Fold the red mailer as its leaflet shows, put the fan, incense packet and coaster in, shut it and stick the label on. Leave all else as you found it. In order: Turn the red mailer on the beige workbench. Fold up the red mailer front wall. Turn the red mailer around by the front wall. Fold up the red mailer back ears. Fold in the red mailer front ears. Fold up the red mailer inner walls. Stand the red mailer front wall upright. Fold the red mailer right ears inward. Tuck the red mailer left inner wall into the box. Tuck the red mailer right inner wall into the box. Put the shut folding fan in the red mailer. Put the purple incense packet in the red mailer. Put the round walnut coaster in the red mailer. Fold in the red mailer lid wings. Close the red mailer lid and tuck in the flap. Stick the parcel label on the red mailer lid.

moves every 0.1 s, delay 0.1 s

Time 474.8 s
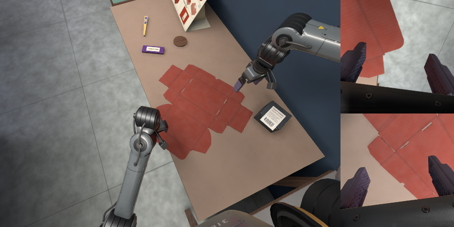C569 R584653340500600500408500461094e627558287 L479668287500600500408500461094e456645205 E477569

hold
E510500
E534500
E563500
E581500
E577500
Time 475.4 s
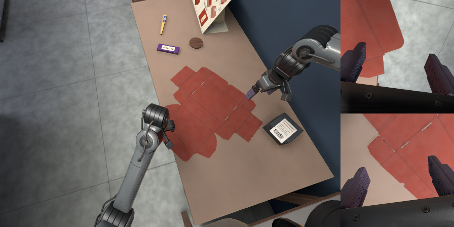C569 R605653319500600500402500481094e636558258 L492668290500600500402500481094e452645215 E489569

E553500
hold
hold
hold
hold
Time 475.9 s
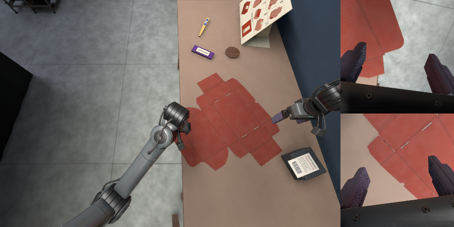C569 R620653298500600500400500500094e638558232 L502668290500600500400500500094e449645223 E500569

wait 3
R500497500e500497500 L500497500e500497500
R500490500e500490500 L500490500e500490500
R500483500e500483500 L500483500e500483500
R500477500e500479499 L500477500e500480501
R500475500e500479499 L500475500e501479502
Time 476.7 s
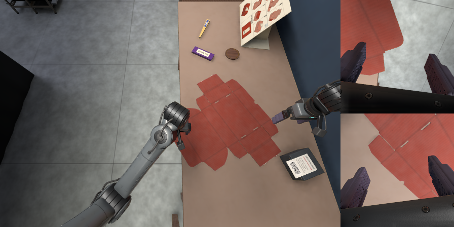C569 R620652298500600500400500500094e638557231 L502668290500600500400500500094e449644223 E500569

R500478500e500480500 L500478500e501479501
R500479500e500480500 L500479500e501479500
R500481500e500480500 L500481500e500480500
R500480500e500480500 L500480500e500480500
R500480500e500480500 L500480500e500480500
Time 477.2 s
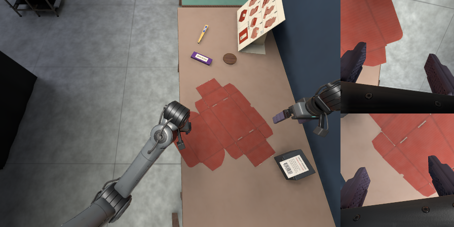C569 R620651298500600500400500500094e638558231 L502667290500600500400500500094e450645224 E500569

R500480500e500480500 L500480500e500480500
R500481500e500480500 L500481500e500480500
R500484500e500480501 L500484500e499480499
R500489500e499483502 L500489500e499483498
hold
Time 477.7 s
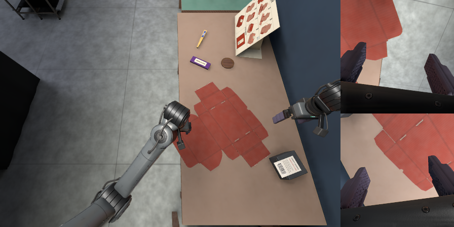C569 R620652298500600500400500500094e638557232 L503668290500600500400500500094e449644223 E500569

hold
hold
hold
hold
R500499500500500500460 L514515498504500496460
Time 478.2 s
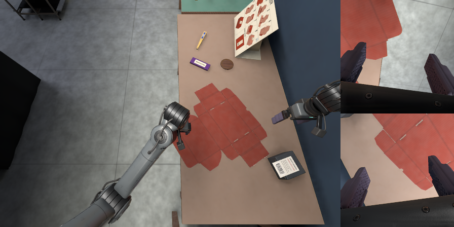C569 R620653298500600500400500500094e638558232 L502668290500600500400500500094e449645223 E500569

R500500500500500500460 L528530497508500492460
R500500499500500500460 L533536495509500491460
L533536497510500490500
R500499500500500500460 L533536497510500490460
R500500500500500500460 L533536496510500490460
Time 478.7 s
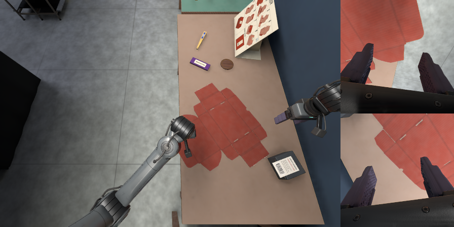C569 R620653298500600500400500500064e638558232 L516683289513598513401513501066e448647216 E500569

R500500500500500500460 L533536496510500490460
R500500500500500500465 L531533496510500490463
L519520497506500494500
L506507499
hold
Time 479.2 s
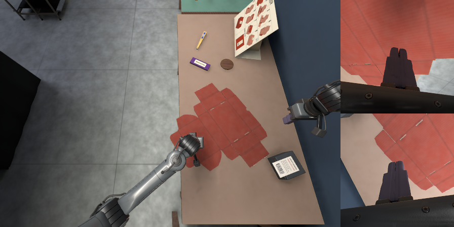C569 R620653298500600500400500500000e638558232 L531700287528592529404528504000e448647212 E500569

hold
hold
R500500501
R500500503500499500500
R500501505501498499500
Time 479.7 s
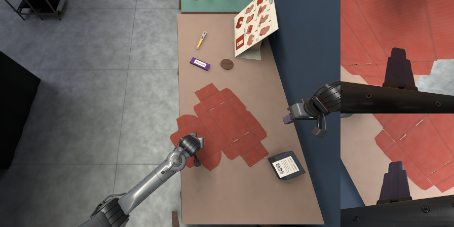C569 R620653298500600500400500500000e638558232 L532700287528592529404528504000e448647211 E500569

R500502507501497499500
R500502509502496498500e499504504
R500503512502495498500e499507505
R499505513502494498500e498506507
R498505515503494497500e495506511
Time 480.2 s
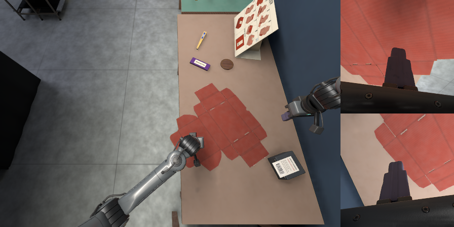C569 R620654303503600503400503492000e637560236 L532700287528592529404528504000e448647211 E500569

R496507517503493497500e496509511
R495509518503492498500e495510511
R494510519503492498500e494512512
R493511520503491498500e494514512 Le500504500
R491514520503491498500e493516511
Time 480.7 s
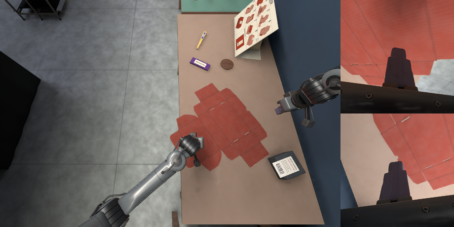C569 R617658312506599509402508480000e634564241 L532700287528592529404528504000e448647211 E500569

R490517519503491498500e492518512
R488519518503490498500e491521512
R486520518503490498500e490525511
R483521520504489497500e489529509
R477521523505487497500e487530509
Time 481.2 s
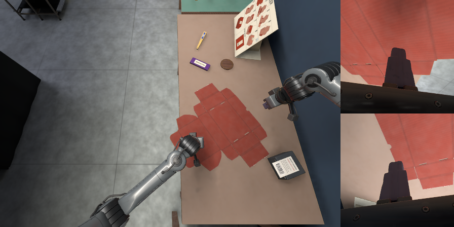C569 R611668323508599515408513462000e629576247 L532700287528592529404528504000e448647211 E500569

R470518526506484497500e485532508
R464513530508482496500e481534510
R459508532509482494500e478535509
R458502532509482493500e476536507
R460498530508483493500e475536504
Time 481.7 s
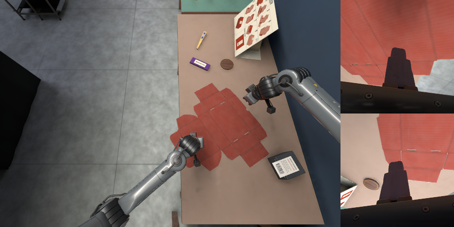C569 R591677340509595531428528436000e617598254 L532700287528592529404528504000e448647211 E500569

R465496525507485493500e474535501
R472496519506488493500e474534497
R480499512504491492500e474533494
R488503505501493492500e474532492
R495507498498495493500e474531490
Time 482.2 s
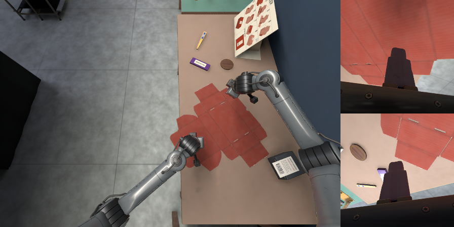C569 R575676350513590543450543425000e602617252 L532700287528592529404528504000e448647211 E500569

R501511492495498494500e474529488
R504514487493500496500e474525488
R506516484492502498500e475522488
R506518483491504501500e475519489
R504520481490506503500e475516492
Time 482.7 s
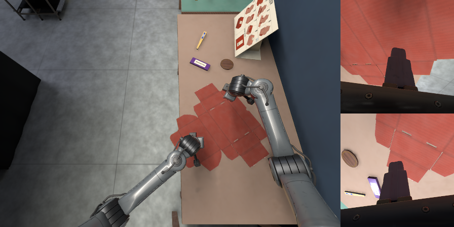C569 R577683344518593531454536419000e587631246 L532700287528592529404528504000e448647211 E500569

R501520481491507504500e477512494
R498519482491508506500e479510496
R496518484492509507500e480507498
R493517485492508507500e482506498
R491515485493507507500
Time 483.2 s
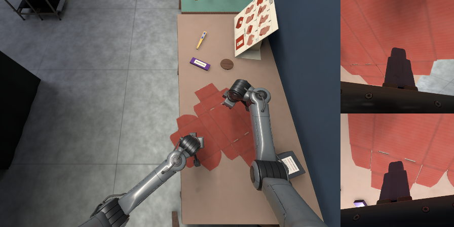C569 R576693335512598514440518422000e577635244 L532700287528592529404528504000e448647211 E500569

R491513487494506506500
R492511489495505505500
R492508492496504504500
R494506494497503503500
R497503497
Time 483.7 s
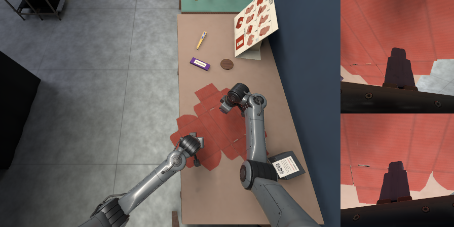C569 R571701327501600501431501428000e569637244 L532700287528592529404528504000e448647211 E500569

R499501499
R500500500499500500500
hold
hold
hold
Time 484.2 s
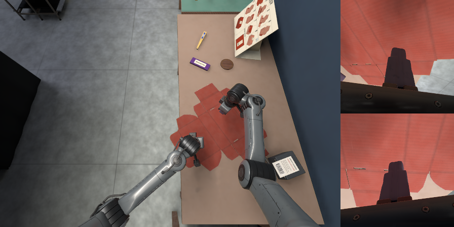C569 R571701327500600500430500428000e569637244 L532700287528592529404528504000e448647211 E500569

B506498495
R500500500 B518495487
B531492477
B543489469
B551486463
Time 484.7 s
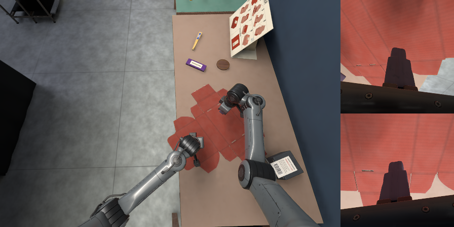C569 R571701327500600500430500428000e571637246 L531700287528592529404528504000e449647215 E500569

B555484460
B557483458
B555484459
B550485463
B541488469
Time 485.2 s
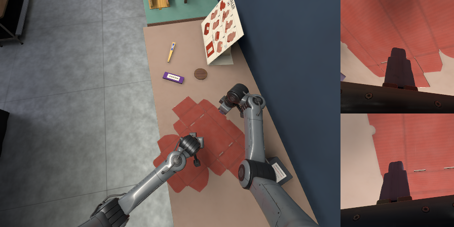C569 R571701327500600500430500428000e570637245 L532700287528591529404528504000e449647215 E500569

B531491477
B518495486
hold
hold
hold
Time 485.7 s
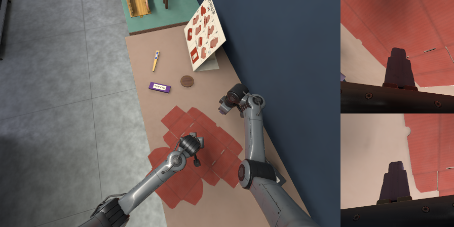C568 R571701327500600500430500428000e569637244 L532700287528591529404528504000e448647211 E500569

hold
hold
hold
hold
R498515501 L499515500
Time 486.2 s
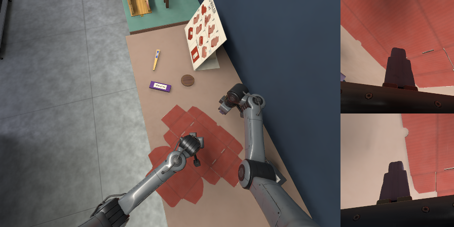C569 R571701327500600500430500428000e569637244 L532700287528592529404528504000e448647211 E500569

R497531502 L497531500
R498537501 L498536499500499499500
R500536501 L499535500
R501536501501499500500 L500535500
R501533501 L500533500
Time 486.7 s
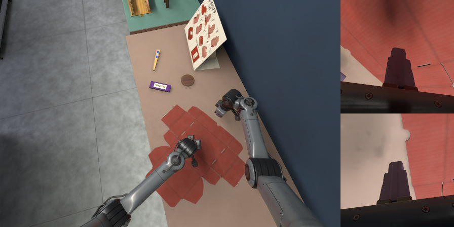C569 R570716328500600499430499428000e575634246 L531715287528591529404529503000e450647211 E500569

R501524499 L499523500
R500513499 L500512500
R499508499 L500508500
R499507499 L500507500
L499505500
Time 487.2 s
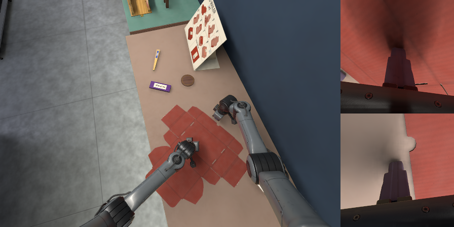C569 R570728327500600500431500428000e574632250 L531727287529591529404529504000e453646213 E500569

hold
hold
R497501498 L499507500
R495501496 L499509500
R493501493 L499510500
R491501491
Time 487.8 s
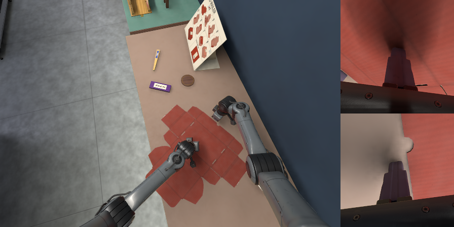C569 R569729327500600500431500428000e574633249 L531727287529591529404529504000e453646213 E500569

R491501490
R491500490
R491496489
R490492489
R488488487
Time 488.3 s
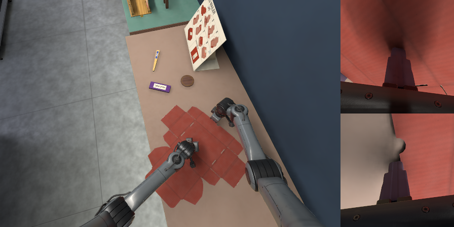C569 R567726325502600502430503428000e574636243 L531727287528592528404529503000e453646212 E500569

R488485487
R487485486
R488487487
R498498497
R508510508
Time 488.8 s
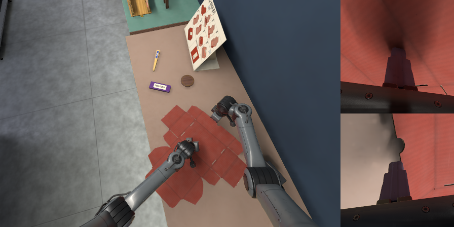C569 R565717322502600502431502428000e573639240 L531727287529592528404529504000e453646213 E500569

R510518511
R508520509
R505519503
R500515498
R494501492 L499509500501500501500
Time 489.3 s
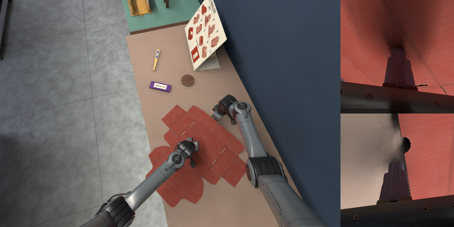C569 R568727326500600500431500428000e574634247 L531727287529591529404529504000e453646213 E500569

R489486489
R488479488
R487478486
R484481484
R483485482
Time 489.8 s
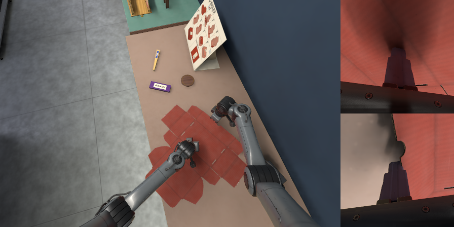C569 R564719321501600501431501428000e573639239 L531727287528591529404529504000e453646213 E500569

R481489480
R480494479
R479500478
R479505478
R479510479
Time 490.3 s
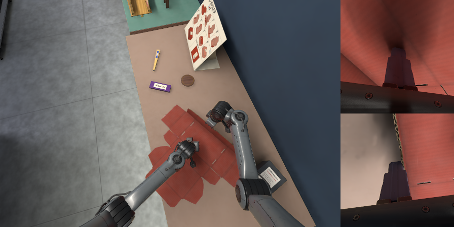C569 R554714311501600501431501428000e567644228 L531727287528591529404529504000e453646213 E500569

R481513481
R489509488
hold
hold
R500487500499500501540
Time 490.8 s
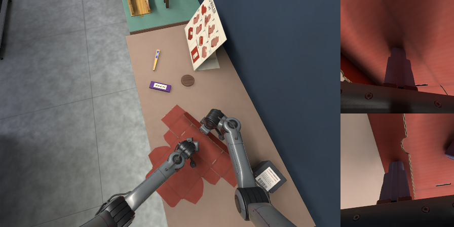C569 R548717305501600501431501428000e566646222 L531727287529591529404529504000e453646213 E500569

R503474503499500501540
R509475510500500500540
R516482516500500500540
R520493519499500500540
R519505519500500500527
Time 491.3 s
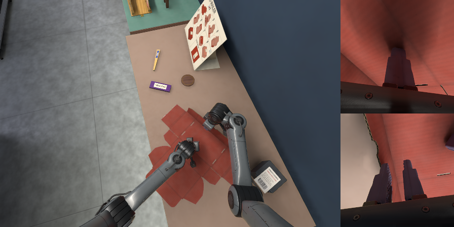C569 R551708309500600500431500428029e560645225 L531727287529591529404529504000e453646213 E500569

R512518512
R504525503
R501518499
hold
hold
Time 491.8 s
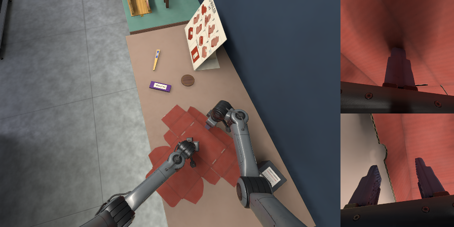C569 R556716314500600500431500428056e568643231 L531727287529591529404529504000e453646213 E500569

hold
R498500498500500499460
R496500496500500499460
R496500495500500500460
R496500495 L499507500
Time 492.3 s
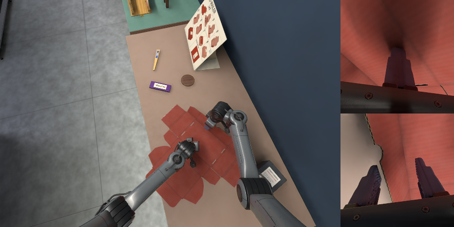C569 R555716312500600500431500428056e568643230 L531727287529591529404529504000e453646213 E500569

R495499495 L496494500
R495500497499503500460 L491480500
R493501510499518500471 L483472500
R494500522500534500500 L476473500
R503499509501540500500 L471476501
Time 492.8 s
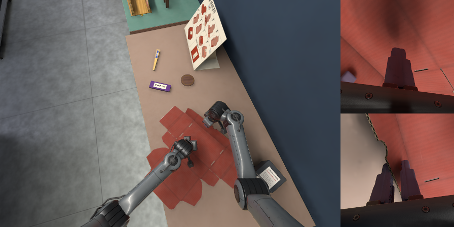C569 R552715316500600500414500449014e565643232 L524716287528591529404528504000e446648208 E500569

R513501485500540500500 L470479500e479502487
R519503466500533500500 L469483497499500500500e481502487
R521503461500526500500 L467485498498500501500e486501485
R520503461500522499500 L465490499498499502500e490500485
R519503460500520499500 L464495499497499503500
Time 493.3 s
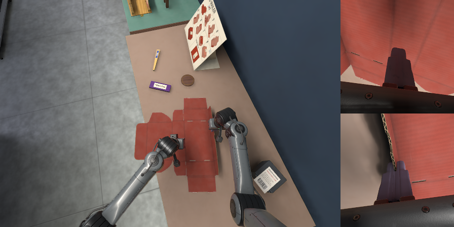C569 R561715301500600500400500507002e562648213 L506707287527592528404527503000e437649199 E500569

R517503458500519500500 L464499498497500503500
R516503457500519500500 L464500498497499503500
R513503456500520499500 L463501498496499504500
R510503456500522499500 L463501498496499504500
R505503456500524500500 L464500498496499503500
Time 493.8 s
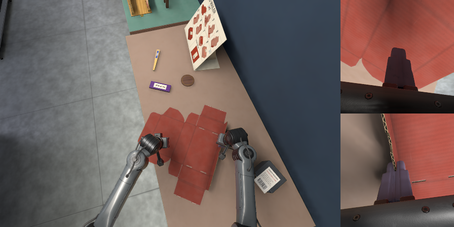C569 R569715278500600500411500545002e557648190 L485707286521595522402521500000e436648192 E500569

R499503456500526500500 L463500498496500503500
R490503457499529499500 L463500498497499504500
R481503461499532500500 L463500498497499504500
R471503468500534500500 L462500498496499504500
R464503477499534500500 L463500498496499503500
